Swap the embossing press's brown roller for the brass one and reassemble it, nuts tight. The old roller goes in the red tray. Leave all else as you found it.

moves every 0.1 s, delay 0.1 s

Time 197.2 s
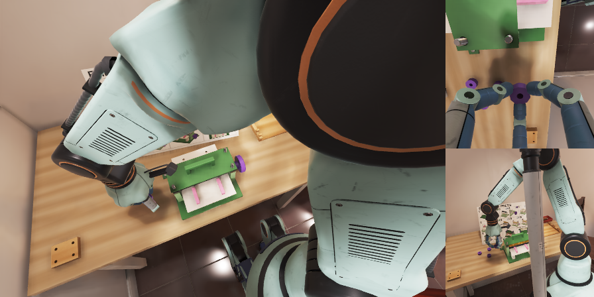C559 R454626292500600500490500401021t500482646i517509646m484510646e519511276 E478560

R530476516500450500500
R526484515500449500500
R520493512501453499500m514491492
R511498507501471499500
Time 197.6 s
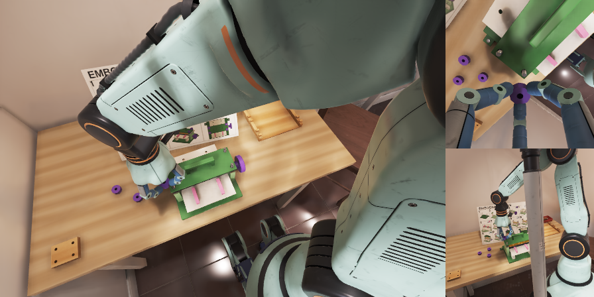C559 R466617299500600499561500421021t500482646i517509646m484509646e532506273 E478560

hold
hold
hold
R500506499
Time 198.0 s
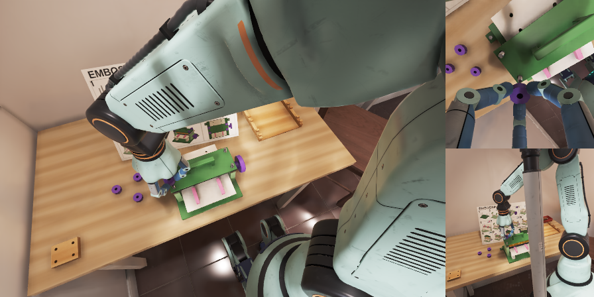C559 R468617300500600500573500432021t500482646i517509646m484509646e535506272 E478560

R500511499
R500513499500499500500
R500511500
R500509500
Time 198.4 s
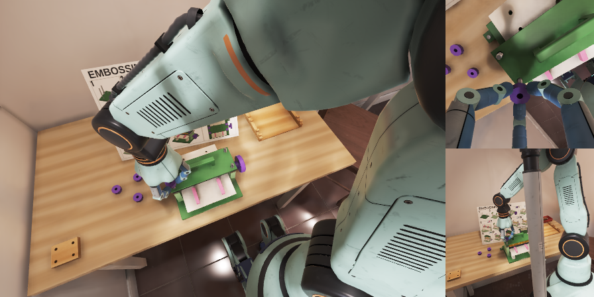C559 R468622299501600500574499433021t500482646i517509646m484509646e532506273 E478560

R500507500
R500505500
R500504500
hold
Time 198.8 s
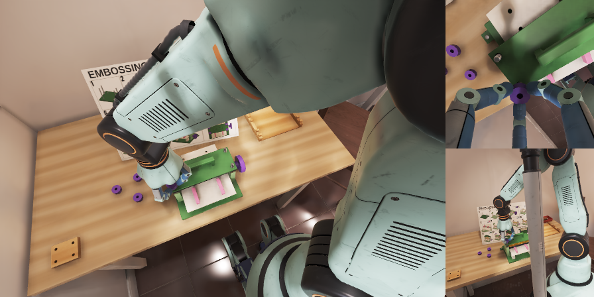C559 R468624300501600500574500433021t500482646i517509646m484509646e531507274 E478560

hold
R500500500
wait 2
R500503500
R500505500
R500505500
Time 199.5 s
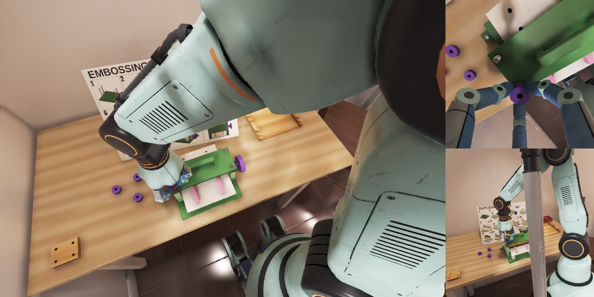C559 R468626300500600500574500433021t500482646i517509646m484509646e530507274 E478560

R500504500500504500500
R500502500500525500500
R500501500500547500500
R500501500500556500500
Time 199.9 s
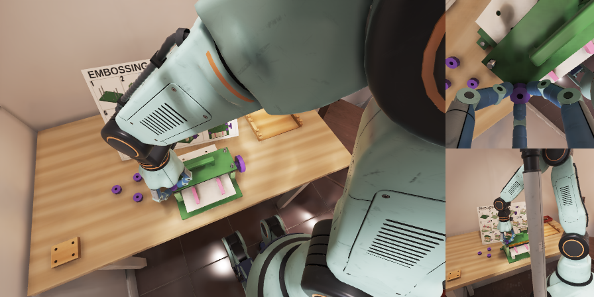C559 R468627300500600500554500416021t500482646i517509646m484509646e529507275 E478560

R500501500500558500500
R500502500500559500500
R500502500500558500500
R500501500500559500500
